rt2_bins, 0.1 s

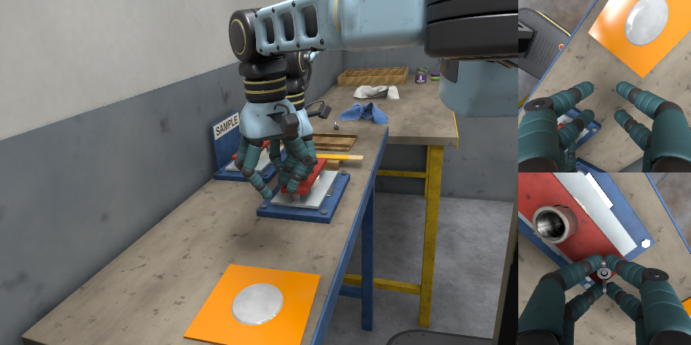R 399 142 81, -1 -1 -100, -70 71 0, 0, tips 19 -8 130, 19 6 131, -19 7 131, -19 -7 130. L 393 302 134, 0 -1 -100, 82 58 -1, 23, tips 19 20 131, 19 -20 131, -19 -20 131, -19 20 131. Base. Camera 235 839 378, 30 -88 -37, -95 -28 -10

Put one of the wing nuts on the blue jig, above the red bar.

0 128 128 128 128 128 128 255 128 123 130 128 137 133 128 137 134 128 119 133 128 128 128 128 128 128 201 128 128 128 128 128 128 128 128 128 128 128 128 128 128 128
